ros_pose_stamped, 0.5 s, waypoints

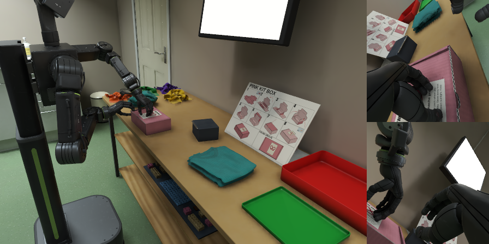R 351 -72 899, 84 -7 -54, 54 -3 84, 19, tips 12 24 104, 18 55 105, 4 55 105, -11 55 102, -23 57 92. L 452 -1 840, 2 0 -100, -47 88 -1, 33, tips 12 -16 104, 18 -61 105, 3 -61 105, -11 -63 102, -23 -64 92. Base. Camera -45 -1290 1379, 46 79 -40, 86 -51 0
right_pose: {position: {x: 0.3509, y: -0.0720, z: 0.8994}, orientation: {x: 0.640, y: 0.601, z: 0.321, w: 0.354}}
right_gripper: {position: 0.0191}
right_thumb: {thumb_x: 0.0125, thumb_y: 0.0236, thumb_z: 0.1042}
right_index: {index_x: 0.0180, index_y: 0.0552, index_z: 0.1051}
right_middle: {middle_x: 0.0037, middle_y: 0.0553, middle_z: 0.1050}
right_ring: {ring_x: -0.0108, ring_y: 0.0554, ring_z: 0.1022}
right_little: {little_x: -0.0234, little_y: 0.0574, little_z: 0.0918}
left_pose: {position: {x: 0.4517, y: -0.0007, z: 0.8397}, orientation: {x: -0.244, y: 0.970, z: -0.002, w: 0.009}}
left_gripper: {position: 0.0325}
left_thumb: {thumb_x: 0.0123, thumb_y: -0.0162, thumb_z: 0.1045}
left_index: {index_x: 0.0177, index_y: -0.0614, index_z: 0.1049}
left_middle: {middle_x: 0.0035, middle_y: -0.0614, middle_z: 0.1047}
left_ring: {ring_x: -0.0105, ring_y: -0.0627, ring_z: 0.1020}
left_little: {little_x: -0.0235, little_y: -0.0639, little_z: 0.0919}
base: {forward: 0.0000, left: 0.0000, turn_left: 0.000}

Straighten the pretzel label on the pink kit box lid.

right_pose: {position: {x: 0.3509, y: -0.0764, z: 0.9003}, orientation: {x: 0.641, y: 0.601, z: 0.321, w: 0.354}}
right_gripper: {position: 0.0734}
right_thumb: {thumb_x: 0.0124, thumb_y: -0.0060, thumb_z: 0.1044}
right_index: {index_x: 0.0180, index_y: 0.0825, index_z: 0.1053}
right_middle: {middle_x: 0.0037, middle_y: 0.0846, middle_z: 0.1052}
right_ring: {ring_x: -0.0108, ring_y: 0.0835, ring_z: 0.1023}
right_little: {little_x: -0.0238, little_y: 0.0841, little_z: 0.0881}
left_pose: {position: {x: 0.4533, y: 0.0117, z: 0.8751}, orientation: {x: -0.244, y: 0.970, z: -0.003, w: 0.009}}
left_gripper: {position: 0.0806}
left_thumb: {thumb_x: 0.0123, thumb_y: 0.0061, thumb_z: 0.1043}
left_index: {index_x: 0.0179, index_y: -0.0876, index_z: 0.1046}
left_middle: {middle_x: 0.0032, middle_y: -0.0887, middle_z: 0.1044}
left_ring: {ring_x: -0.0106, ring_y: -0.0856, ring_z: 0.1021}
left_little: {little_x: -0.0231, little_y: -0.0843, little_z: 0.0880}
